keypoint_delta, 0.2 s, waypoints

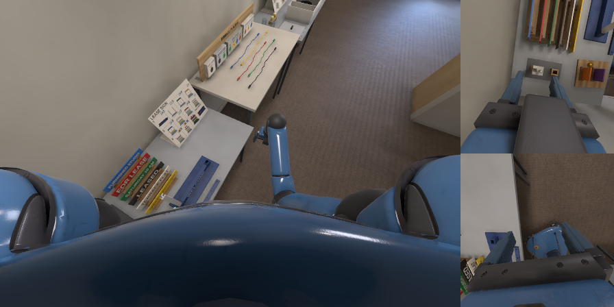R 184 735 416, -2 99 14, 94 7 -32, 94. L -766 702 34, 20 91 37, 87 0 -49, 56. Base. Camera 1049, 0 90 43, 100 0 0

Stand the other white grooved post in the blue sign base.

R500500500 L506523509500501500500501500 B500500500
